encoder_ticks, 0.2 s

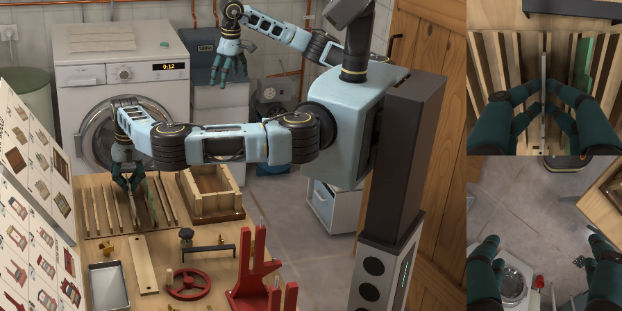R joints 84 35 -61 80 -100 115 132, 538 -206 229, 0 0 -100, 0 100 0, 112, tips 19 -66 131, 19 66 131, -19 66 131, -19 -66 131. L joints 84 41 -92 74 -93 82 -97, 564 250 52, 0 -1 -100, -66 -75 0, 1, tips 19 8 132, 19 -9 132, -19 -10 131, -19 8 132. Torso joints 705. Base. Camera -449 1347 955, 46 -75 -48, -84 -54 4
3006,2442,1360,2960,910,3353,3550,112,19,-66,131,19,66,131,-19,66,131,-19,-66,131,3004,2515,998,2895,994,2984,939,1,19,8,132,19,-9,132,-19,-10,131,-19,8,132,705,0,0,2048

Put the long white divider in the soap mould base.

3006,2442,1360,2960,910,3354,3550,112,19,-66,131,19,66,131,-19,66,131,-19,-66,131,3006,2516,998,2896,995,2987,940,0,19,-15,119,19,21,112,-19,21,111,-19,-21,112,705,0,0,2048
